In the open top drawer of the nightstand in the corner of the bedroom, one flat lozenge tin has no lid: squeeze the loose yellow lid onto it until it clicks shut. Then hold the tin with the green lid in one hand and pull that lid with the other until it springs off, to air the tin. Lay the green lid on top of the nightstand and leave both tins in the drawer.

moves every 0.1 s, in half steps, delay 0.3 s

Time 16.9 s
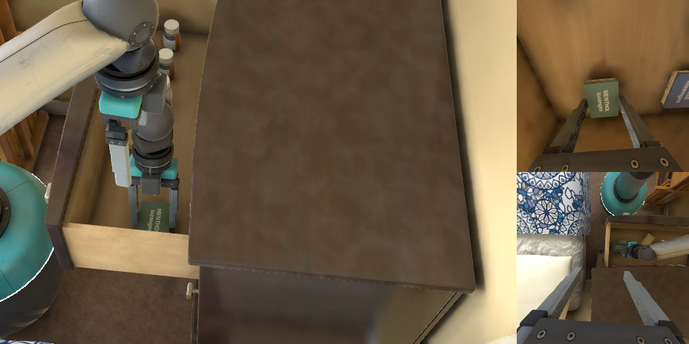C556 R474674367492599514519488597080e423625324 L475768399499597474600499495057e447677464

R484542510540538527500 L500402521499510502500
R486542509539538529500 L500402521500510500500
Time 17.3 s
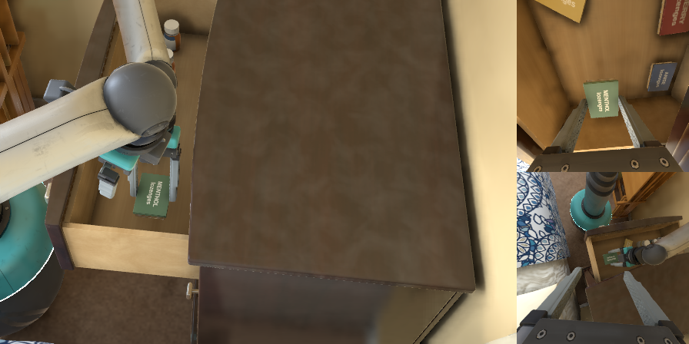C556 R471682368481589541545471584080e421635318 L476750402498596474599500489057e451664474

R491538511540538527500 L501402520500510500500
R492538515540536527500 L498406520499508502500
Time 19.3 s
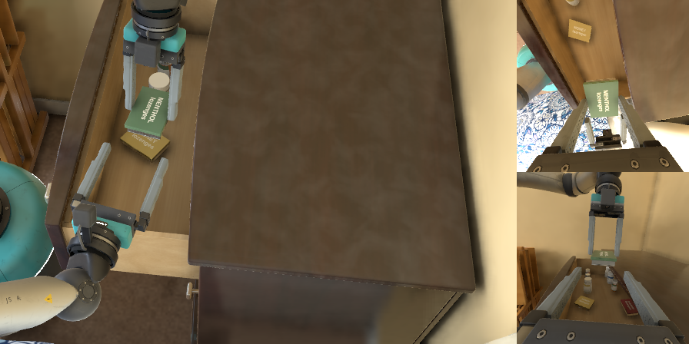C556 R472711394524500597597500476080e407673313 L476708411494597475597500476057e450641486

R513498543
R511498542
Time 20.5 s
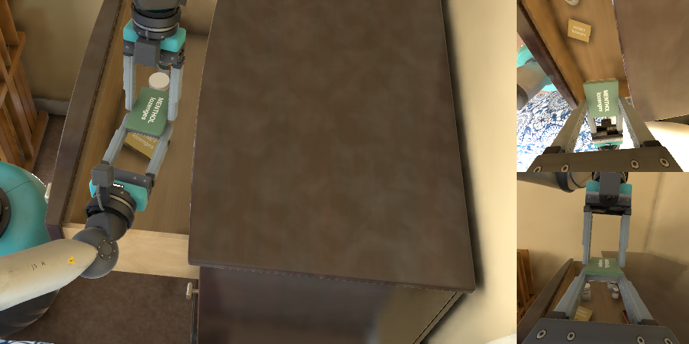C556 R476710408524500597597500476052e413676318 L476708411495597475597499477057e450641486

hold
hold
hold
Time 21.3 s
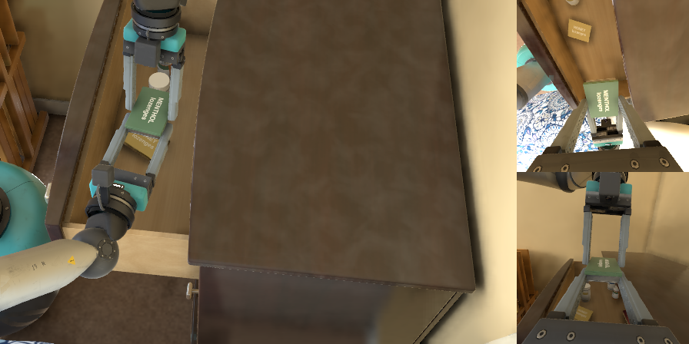C556 R476710408524500597597500476052e413676318 L476707411494597475597500476057e450640486

L500482500
L500484500
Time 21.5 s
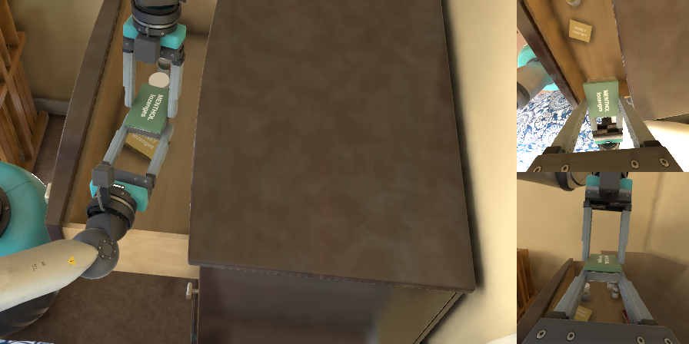C556 R476710408524500597597500476052e413676318 L476705411494597475597500476057e449640486

L500484500
hold
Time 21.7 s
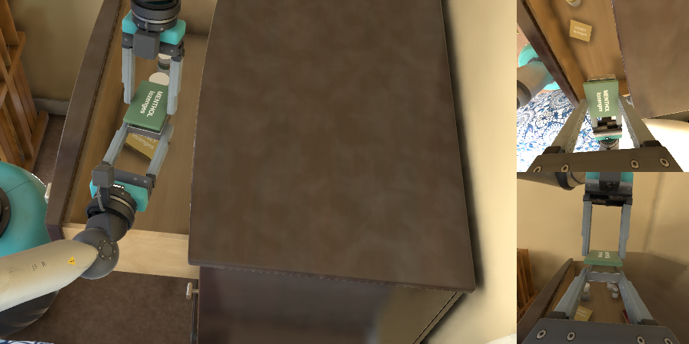C556 R476710408524500597597500476052e413676318 L476703411494597475597500476057e449639486

hold
hold
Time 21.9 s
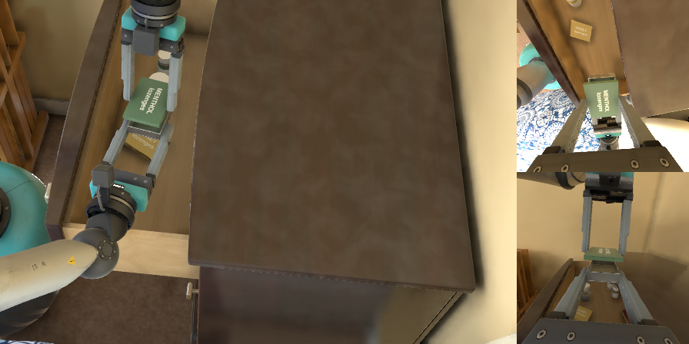C556 R476710408524500597597500476052e413676318 L476701411494597475597500476057e449638486

L513502506500492500500
L528506514500480500500
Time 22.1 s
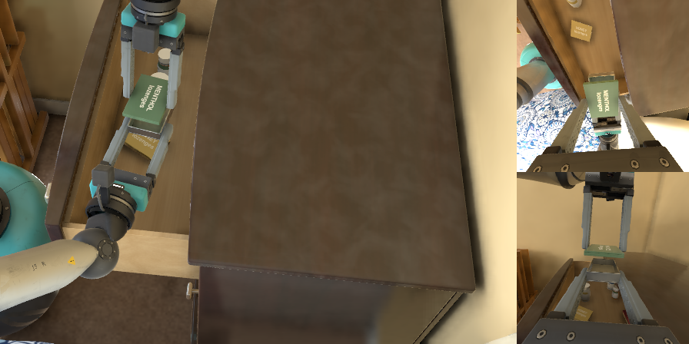C556 R476710408524500597597500476052e413676318 L476701411494597475597500476057e449638486

L548512524500466500500
L566516531500454500500
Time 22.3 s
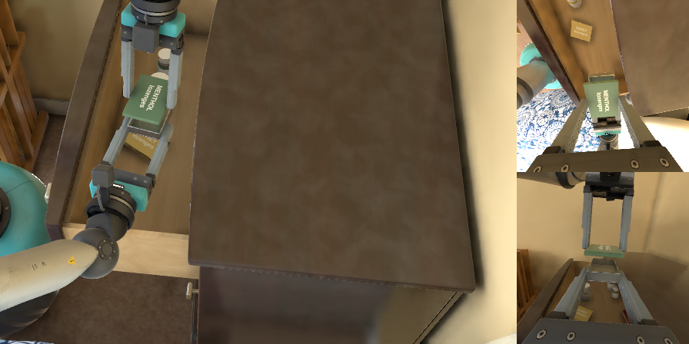C556 R476710408524500597597500476052e413676318 L476701411494597475597500477057e449638486

L576518538500446500500e499502504
L581518542500442500500e500498500
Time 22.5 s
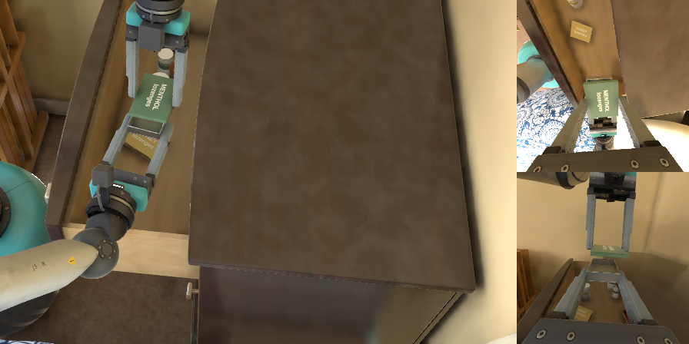C556 R476710408524500597597500476052e413676318 L480701413496597474599500486057e449639487

L583516541498440499500
L582518543501440498500
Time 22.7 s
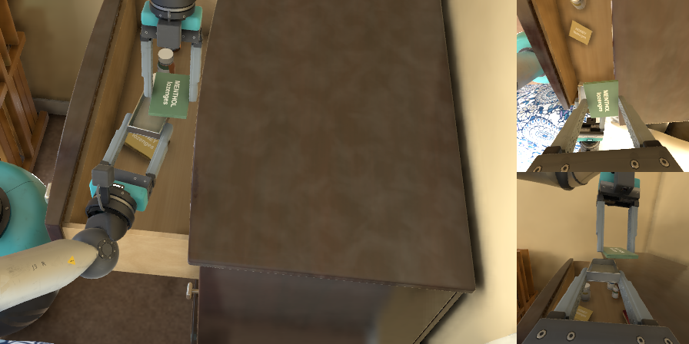C556 R476710408524500597597500476052e413676318 L487703417501597474600500505057e449639488

L582522543501442498500
L582524543500442500500
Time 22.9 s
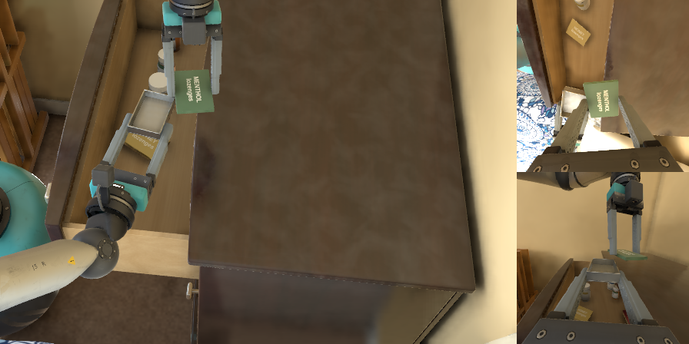C556 R476710408524500597597500476052e413676318 L496705422506597475596501527057e449640488

L578536542500444500500
L566550534501452498500
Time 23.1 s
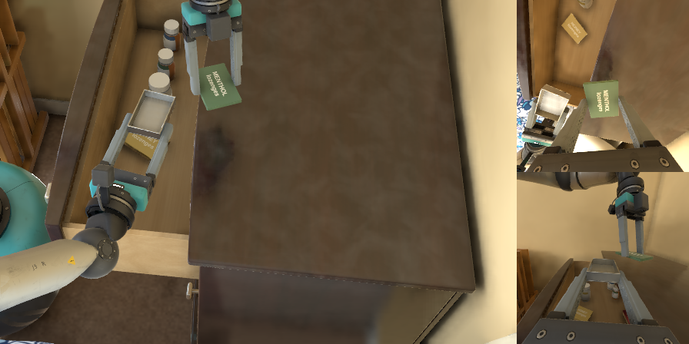C556 R476710408524500597597500476052e413676318 L505707427512597477588500548057e450641486

L539562519500472497500
L515564508500490497500
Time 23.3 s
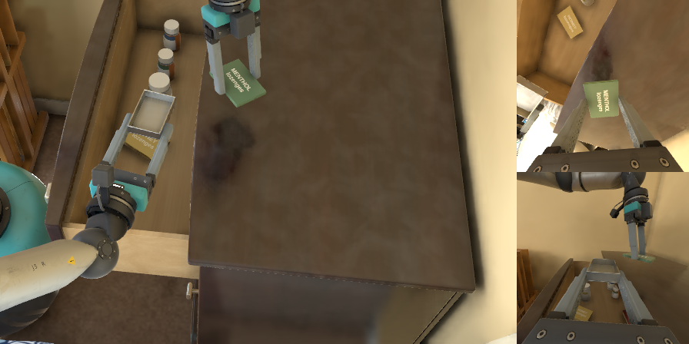C556 R476710408524500597597500476052e413676318 L514710432516597480575501566057e451644483

L503550503e502522491
L500532500500500500500
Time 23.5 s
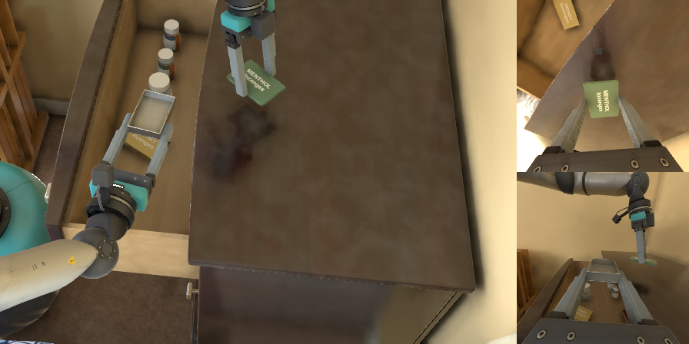C556 R476710408524500597597500476052e413676318 L520716435519597483564500577057e452648479

L498514499
L498506499
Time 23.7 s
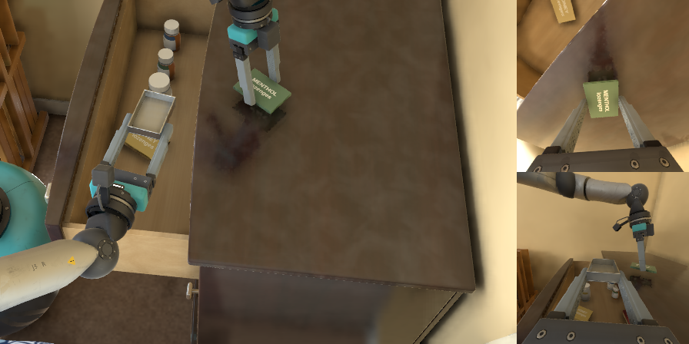C556 R476710408524500597597500476052e413676318 L521723436520597484562500578057e452651479

hold
hold
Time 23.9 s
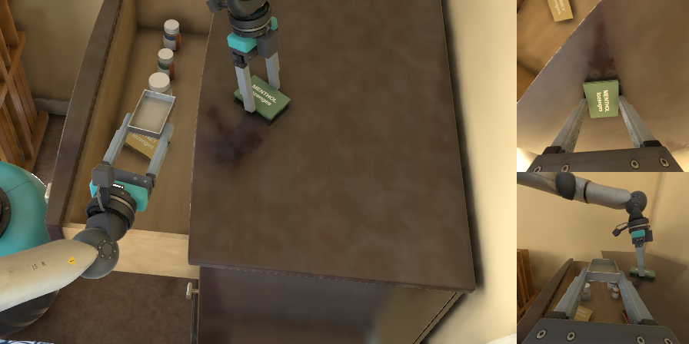C556 R476710408524500597597500476052e413676318 L521726436520597484562500578057e452652478

L500500500500500500515
hold
hold
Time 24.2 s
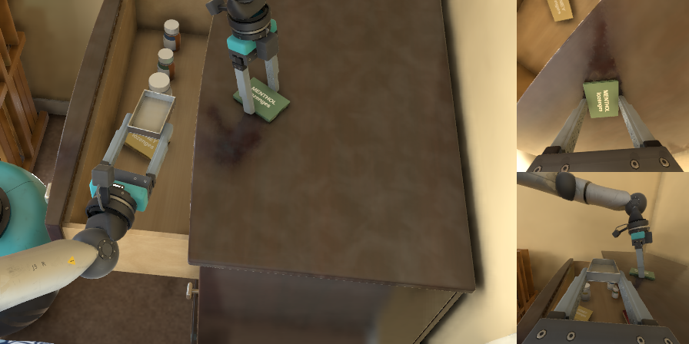C556 R476710408524500597597500476052e413676318 L521726436520597484562500578057e452652478

hold
hold
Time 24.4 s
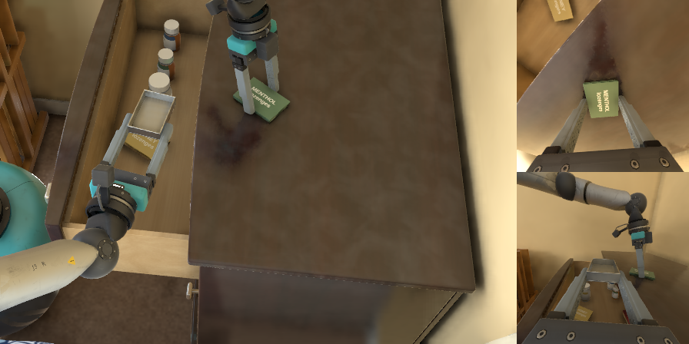C556 R476710408524500597597500476052e413676318 L521726436520597484562500578062e452652478

hold
L500498500500500500508
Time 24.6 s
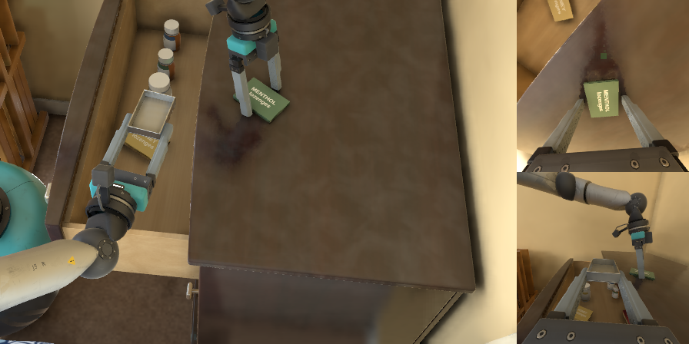C556 R476710408524500597597500476052e413676318 L521726436520597484562500578072e452652478

L498484499
L496464499500502500500
L481442491500514500500
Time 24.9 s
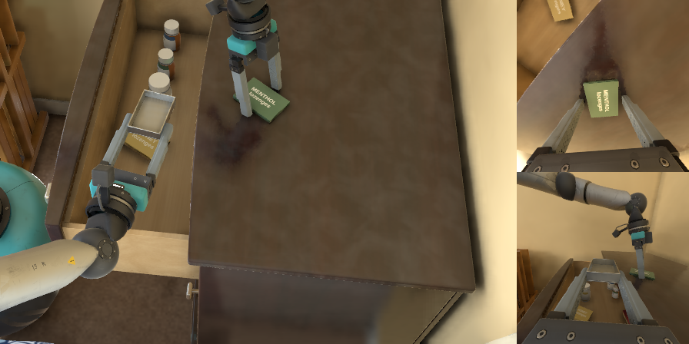C556 R476710408524500597597500476052e413676318 L521726436520597484562500578075e452651478

L462426480500528500500
L440428468500544500500e491454532
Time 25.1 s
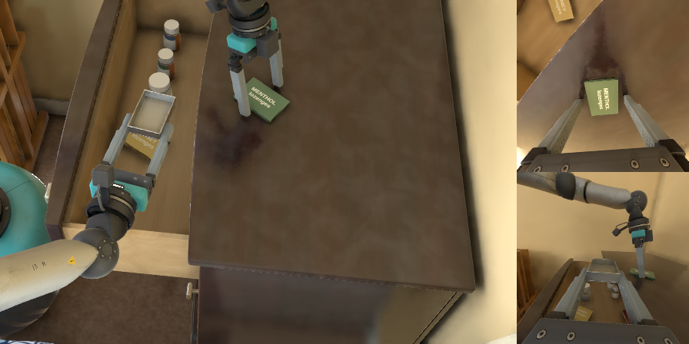C556 R476710408524500597597500476052e413676318 L520722435520597484563500578080e452650479

L422438461502558501500
L415448457502562501500
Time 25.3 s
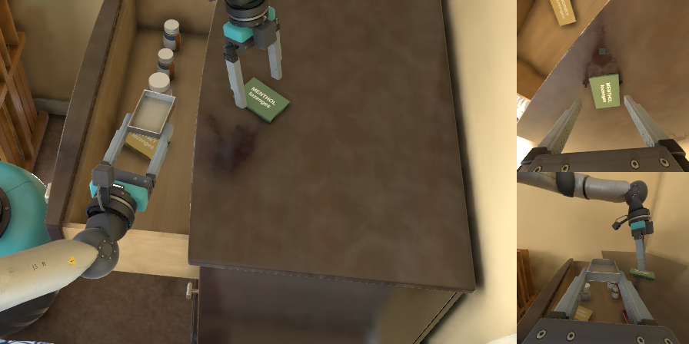C556 R476710408524500597597500476052e413676318 L517714433519596482570500571080e451645483

L414454456499564502500
L414466459499562502500
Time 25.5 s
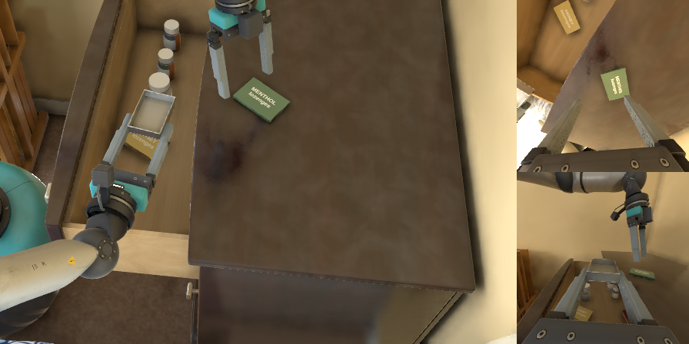C556 R476710408524500597597500476052e413676318 L509707429515597479583499555080e450640486

L414476459502562501500e496488505
L417488459502562501500e500488494
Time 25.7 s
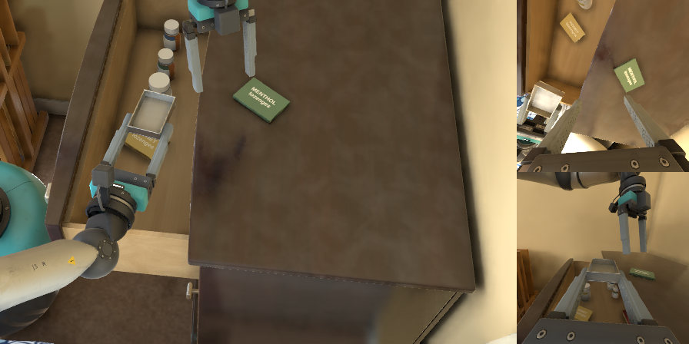C556 R476710408524500597597500476052e413676318 L499702424509597476594499534080e449638488

L425498461499556502500
L442502473499542502500
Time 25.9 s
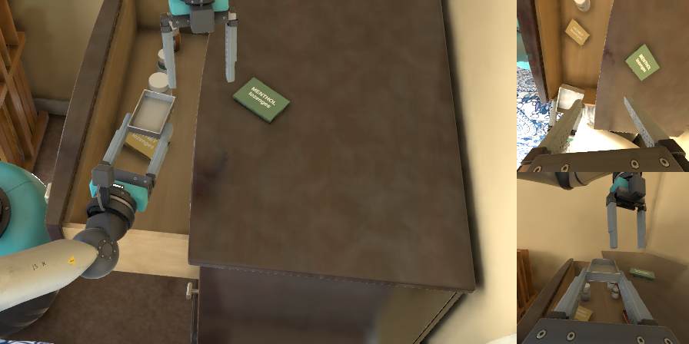C556 R476710408524500597597500476052e413676318 L490699419503597474599499511080e448637489

L462500483500528500500
L481500491502514501500
